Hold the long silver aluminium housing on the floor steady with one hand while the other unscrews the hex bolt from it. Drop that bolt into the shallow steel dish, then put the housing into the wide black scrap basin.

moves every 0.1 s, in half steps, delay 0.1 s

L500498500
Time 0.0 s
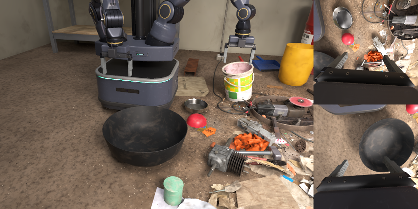C527 R458591488500600500597500477110e439474537 L602586522500600500597500477110e566465551

R488506501498496500500 L506512496500496500500
R470516505494492502500 L517534489498488500500
R448530507488486501500 L529558481496480500500
R430540507484482501500 L539576476496474500497
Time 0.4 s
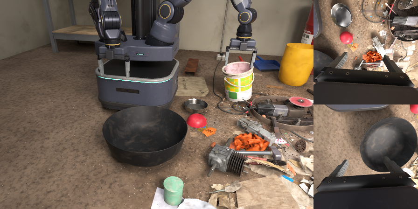C527 R454593489499600497598500481110e438474537 L605592520500600499599500483110e569467549

R418548508482478501500 L543590472496470500500
R413550510482478501497 L546594470496468500500
R411552510480476501500 L548596468496468500500
R413552510480476501500 L550594468496468498497
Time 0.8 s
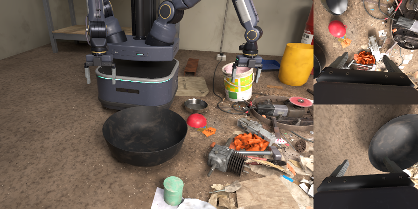C527 R436604490500599484600499497107e430475534 L614612514500600497600501506107e580483540

R415552510480476499500 L550594468494468498500
R416550508482478499500 L548592468494468498500
R413550510482478497500 L546592468496468498500
R417548510480478497500 L544586470496470498500
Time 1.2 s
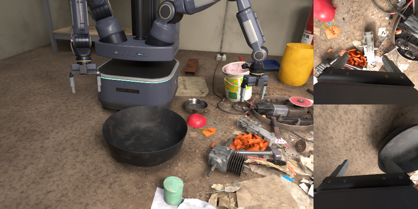C527 R417616492505595470599500516107e415482528 L625633507501600494595500530104e589504532

R417550510480478495500 L537572476496476498500
R417550510482476495497 L529552483496482498497
R415548510482476495500 L517528489498490498497
R415550510482476493500e368572546 L508514494498494498497
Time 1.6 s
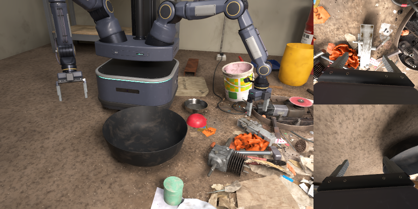C527 R399627495514590459594500533107e390494527 L632647502503600493589500545104e592523529

R415550510482478491500e371576564 L504502496498498498497
R415550512482478491500e386578570
R417548512482478491500e423576550
R421548512482478491500
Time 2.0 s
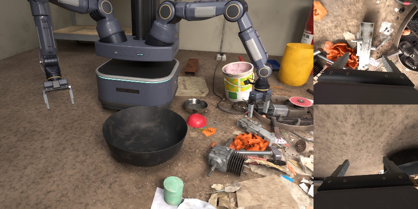C527 R381638496527583451588500548104e363510539 L633648502504600492589500546101e592526528

R437540513486480493500
R453528510492484494500
R472516505496492496500
R488506503
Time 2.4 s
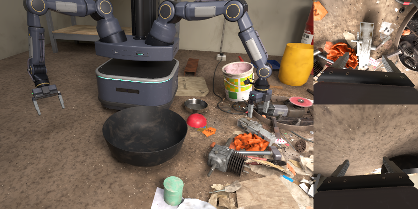C527 R369645498538577449580499560104e357523543 L633648502504600492589500546101e592525528

hold
hold
hold
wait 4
L500520502
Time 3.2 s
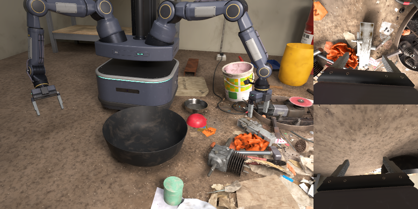C527 R368646499538577449580499560104e356525543 L633648502504600492589500546101e592525528

L502544500
L502564500
L502570498500498500500
L500564498
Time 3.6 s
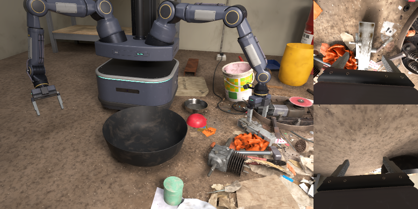C527 R368646499538577449580499560104e356525543 L633657502504600492589500546101e592534528

L502554496
R500500500498498500500 L504542496
L502536498
R500500500500500500500 L500520498
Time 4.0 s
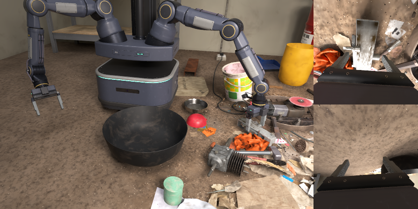C527 R368646499539577449580500560104e356525543 L634670501504600493588500547101e591548529

hold
R500498500
L502498500500500500460
L502498500500500500460
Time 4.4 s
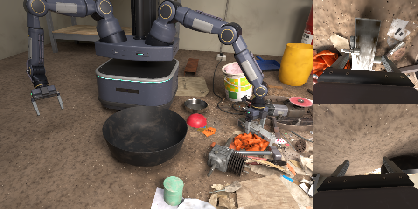C527 R368646499539577449580500560104e356525543 L634672501504600492588500547101e590552529

L500498502500500500460
hold
L500498500500500500460
L500498498500500500490
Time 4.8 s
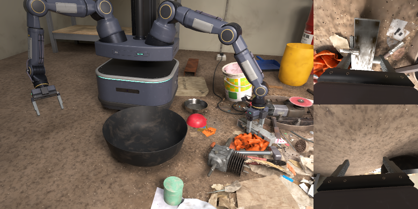C527 R368646499539577449580500560104e356525543 L634672501504600493588500547081e590552529

L500494498500500500490
L500476498500500500490
L500454498
L502428498
L498414500
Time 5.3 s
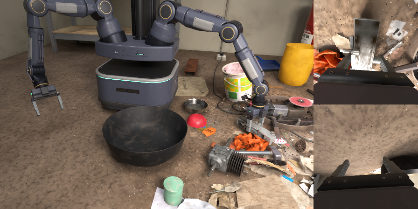C527 R368646499539577449580500560104e356525543 L634669501504600493588500547081e591547528

L486410499
L476414499
L474432501498500500500
L478448501
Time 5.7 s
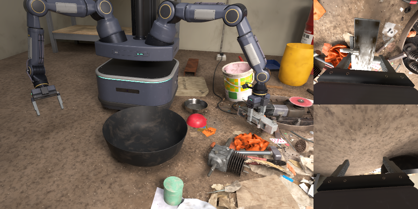C527 R368646499539577449580500560104e356525543 L631652501504600493588500547081e591528527

L486472501
hold
hold
hold
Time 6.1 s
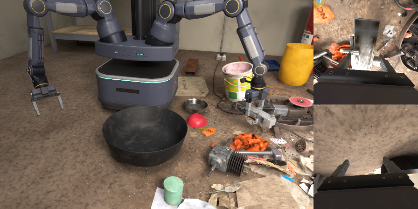C527 R368646499539577449580500560104e356525543 L628646501504600493588500547081e590521527

L476488497
L450482492
L423476486498498500500
L407472487
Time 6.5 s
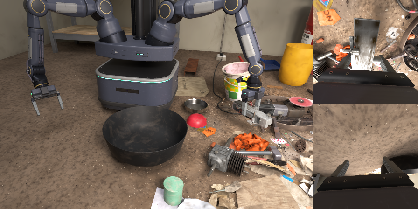C527 R368646499539577449580500560104e356525543 L618644500505600492588500548081e587515524

L395470485
L393470485
L393470485500498502500
L395470485
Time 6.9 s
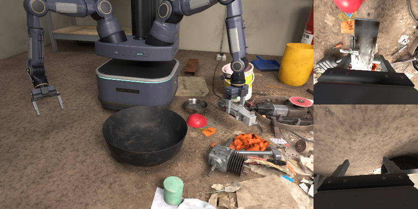C527 R368646499539577449580500560104e356525543 L595639496504600493587500549081e577505516

L395470485498498500500
L391472485498498500500
L393474487500498500500
L392474491500498500500
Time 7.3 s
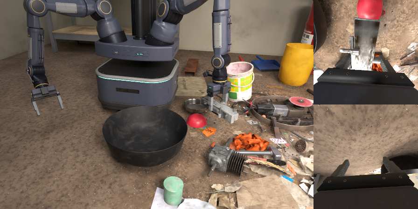C527 R368646499539577449580500560104e356525543 L575635494505600492586500550081e566500509

L392476493
L392478497498498502500
L392480499
L392482503500498500500
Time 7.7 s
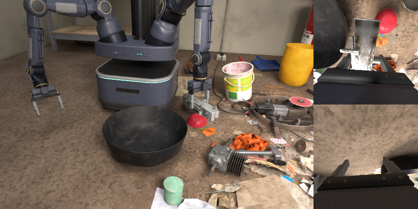C527 R368646499539577449580500560104e356525543 L551631492505600492585500552081e548495502

L388482504
L390484507
L391486511498498502500
L389488515
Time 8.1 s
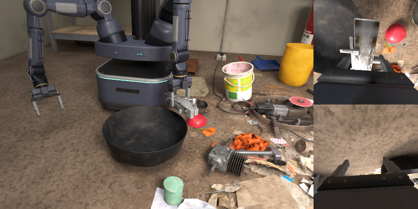C527 R368646499539577449580500560104e356525543 L525628494505600493585500553081e522492498

L391488517
L391490519500500500500
L395492521500498500500
L393494521
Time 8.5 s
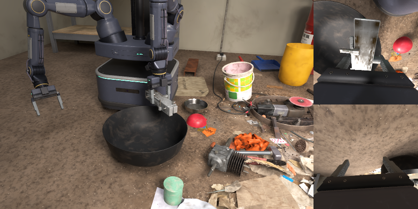C527 R368646499539577449580500560104e356525543 L504628497505600493584500554081e503491501

L393494523498498502500
L393494523
L395494523498498500500
L393494523
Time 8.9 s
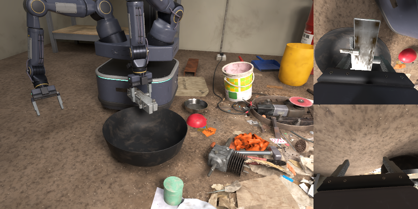C527 R368646499539577449580500560104e356525543 L481628502505600493583500556081e477491512

L393492523e386524626
L391492525498500502500
L391492523498498502500
L393494523
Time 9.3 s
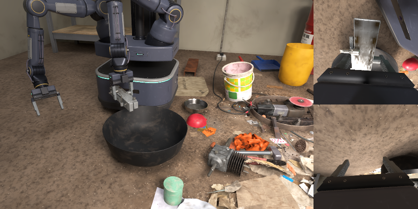C527 R368646499539577449580500560104e356525543 L457628507505600493582500557081e452496538

L393494523498500500500
L397494523498498500500
L395496523
L395504523498498502500
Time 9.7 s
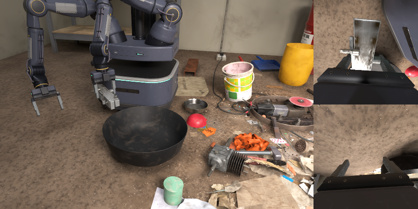C527 R368646499539577449580500560104e356525543 L434628513505600493581500559081e442504559

L407526519e478568539
L421552516
L447576511
L472594505e493580472
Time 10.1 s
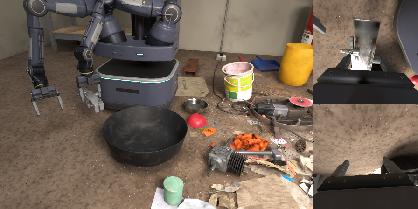C527 R368646499539577449580500560104e356525543 L414637517505600493581500559081e437519568

L490602500
L498598498
L500592498498498500500
L502578498e512564457
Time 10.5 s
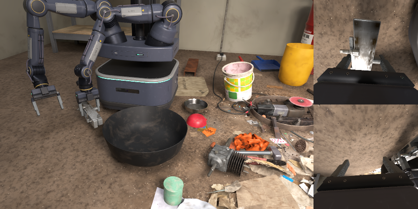C527 R368646499539577449580500560104e356525543 L412660517505600493581500559081e436538563

L502554498e515528435
L500534498e515512437
L498512498e510502460
L500500500502500502500e503500484
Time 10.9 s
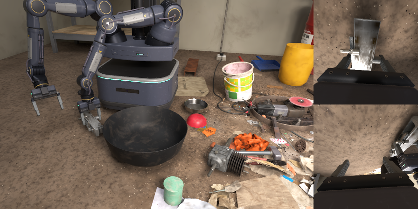C527 R368646499539577449580500560104e356525543 L412672517506600492580500560081e440548552

Le500496496
hold
L500500500502500500521
hold
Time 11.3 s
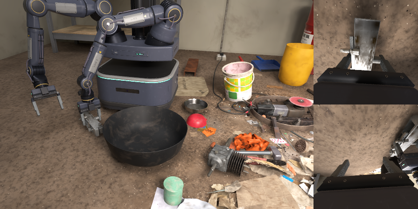C527 R368646499539577449580500560104e356525543 L412672517506600493580500560081e440548551

hold
hold
hold
hold
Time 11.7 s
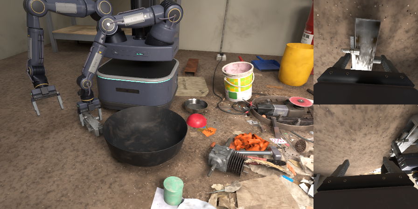C527 R368646499539577449580500560104e356525543 L412672517505600493580500560100e440548550

L502496500
L502476500
L502452500500500500489
L508434490500506502500
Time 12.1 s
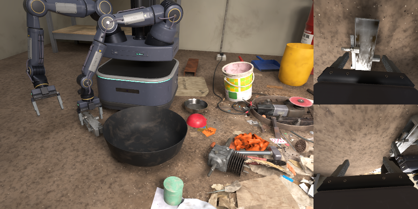C527 R368646499539577449580500560104e356525543 L412668517505600493580500560102e439543550

R504498502 L519428477502514502464
R521504513 L534448460504524502500
R543510528 L547474444506532502460
R566514543 L553490443508534502466
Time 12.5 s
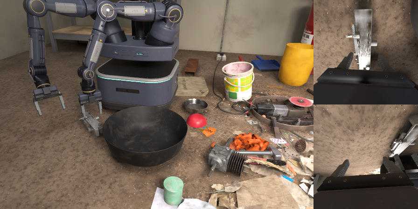C527 R371647501539577449580500560104e356525543 L418657511503600495587500548069e441531544

R581518554 L549492444508534504470
R587520558 L538494458506526502500
R593522561 L528494469504518500500
R591520561 L515496485502510500500
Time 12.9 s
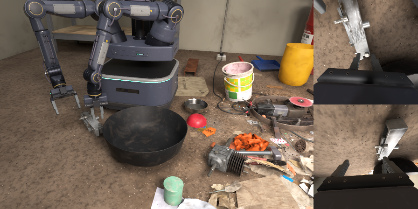C527 R391652514539577449580500560104e351531550 L428656499500600500596500527032e450527525

R583520556
R562514541
R543510528
R523504515
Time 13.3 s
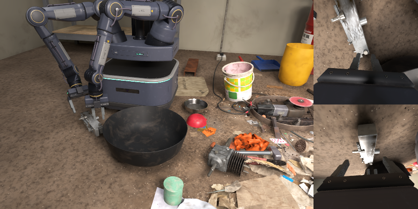C527 R404655523539577449580500560104e352538549 L428656499500600500597500525032e451526524

R512502509 L500498500
hold
hold
hold
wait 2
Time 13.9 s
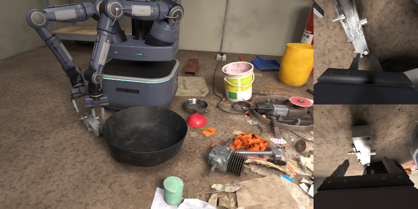C527 R407656524539577449580500560104e352540548 L428656499500600500597500525032e451526525

R500496498
hold
hold
hold
R508512490500500500497 L500498500500546500497
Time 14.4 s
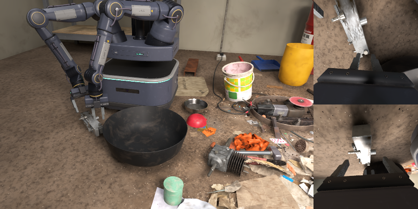C527 R407656524539577449580500560104e353539548 L428656499500600500597500525032e451526525

R517526481500500500496 L500498500500592500500
R521536473 L500498500500606500500
R522540469 L500500500500608500500
R519538475 L500500502500608500500
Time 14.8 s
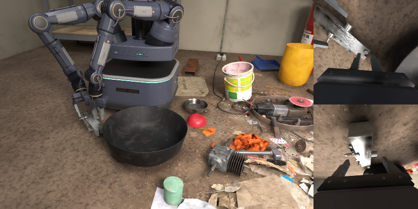C527 R410662519539576449580499560100e355545545 L428655499500600500593500462029e454526521

R517532479 L500498500500608500500
R515528479 L500498500500610500500
R513522483500500500460 L500498500500610500500
R508512490500500500460 L500498500500610500500
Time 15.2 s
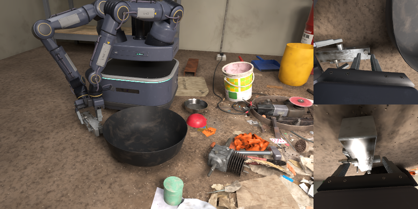C527 R414670514539576449580499560086e360553542 L428656499500600500526500403029e460527514

R502504498500500502460 L502498500500608500500
R500500500500500502490 L500500500500610500500
R500500500500500500490 L500500502500608500500
R500500500500500500490 L500498502500608500500
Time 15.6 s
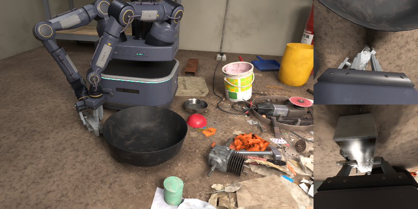C527 R415670514538577448580500560081e361554542 L428656499500600500447500415029e465529508

L500498500500608500500
L500498500500608500500
L500500500500600500500
L502500500500564500500
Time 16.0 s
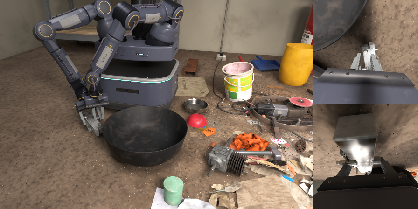C527 R415670514538577448580500560081e361554541 L428655499500600500405500470029e469530505

L500498500500524500500
R500502500
L500498500
hold
hold
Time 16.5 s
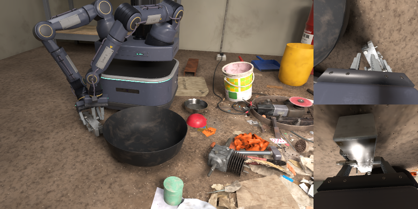C527 R415670514538577448580500560081e361554541 L428656499500600500401500489029e471532504

L500514500
L502532498
L502536498500498500500
L500532498
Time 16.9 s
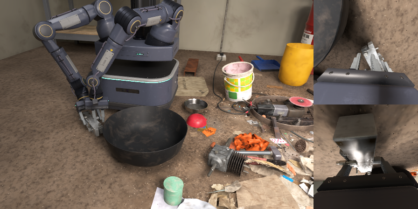C527 R415670514538577448580500560081e361554541 L428660498501600500401501489029e471535504

L500518498
hold
hold
L500500500500500502471
hold
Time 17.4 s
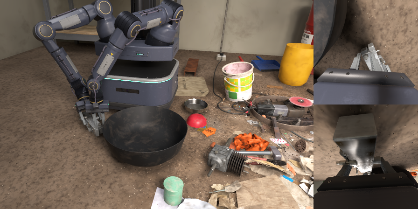C527 R415670514538577448580500560081e361554541 L428664498501600500401501488029e471540504

hold
hold
hold
hold
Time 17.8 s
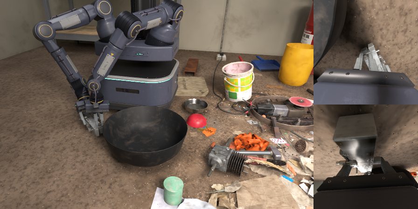C527 R415670514538577448580500560081e361554541 L428664498500600500401500488015e471540504

L500498502500476500500
L500498502500434500500
L500498502500404500500
L500498500500392500500
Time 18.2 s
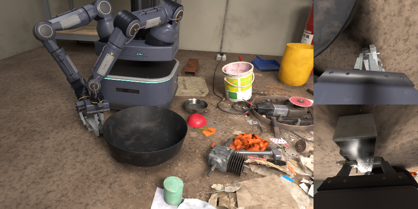C527 R415670514538576448580500560081e361554541 L429664498500600500409500458015e470539505

L498498500500390500500
L498498500500392500500
L498498500500392500500
L496498498498394500500
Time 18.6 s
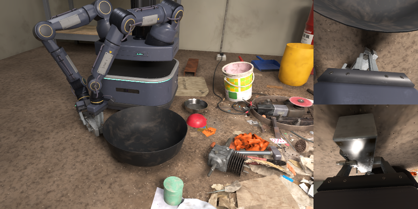C527 R415670514538576448580500560081e361554542 L429664498501600501478501402015e463536510

L496498498498392500500
L496498496498390502500
L498498496498392502500
L498498496498392502500
